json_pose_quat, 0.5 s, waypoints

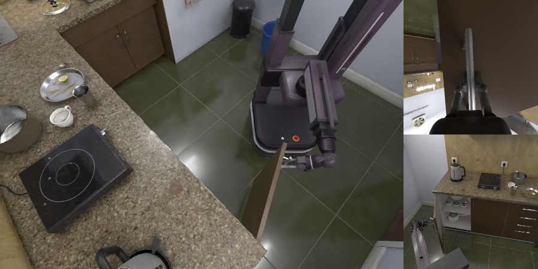R 549 -233 217, -6 -88 -46, 100 -7 0, 11. Camera 873 -586 1171, -46 -5 -89, -3 100 -4
{"arm": {"position": [0.549, -0.233, 0.217], "rotation": [0.354, 0.626, 0.582, -0.379], "gripper": 0.011}}

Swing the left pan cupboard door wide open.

{"arm": {"position": [0.622, -0.128, 0.216], "rotation": [0.347, 0.637, 0.573, -0.382], "gripper": 0.000}}
